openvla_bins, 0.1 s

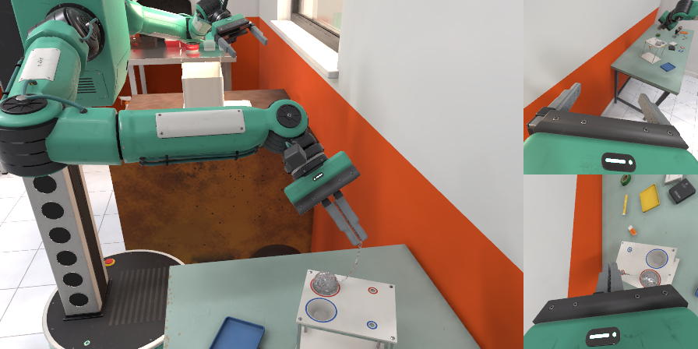R 147 94 618, 54 82 -16, -83 55 2, 2. L -40 -390 1219, 61 71 -35, -78 45 -44, 110. Camera 656, 1 -88 -48

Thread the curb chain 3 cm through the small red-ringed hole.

133 134 130 128 128 128 14 128 128 128 128 128 128 255
